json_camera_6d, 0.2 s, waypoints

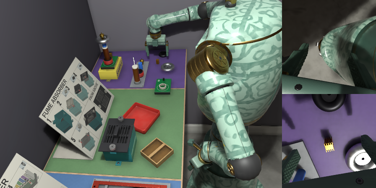R 103 -249 1621, 13 76 63, 97 3 -24, 110. L 264 331 1241, -10 48 87, 85 -41 33, 71. Base. Camera 1750, -13 -76 -64
{"right": {"position": [0.103, -0.249, 1.621], "rotation": [0.199, -0.648, 0.735, 0.971, 0.029, -0.238], "gripper": 0.110}, "left": {"position": [0.264, 0.331, 1.241], "rotation": [-0.516, -0.773, 0.367, 0.850, -0.411, 0.330], "gripper": 0.071}, "base": [0.000, 0.000, 0.000]}

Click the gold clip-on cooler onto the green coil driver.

{"right": {"position": [0.103, -0.246, 1.623], "rotation": [0.199, -0.647, 0.736, 0.971, 0.028, -0.238], "gripper": 0.110}, "left": {"position": [0.265, 0.334, 1.244], "rotation": [-0.517, -0.774, 0.367, 0.850, -0.411, 0.331], "gripper": 0.071}, "base": [0.000, 0.000, 0.000]}
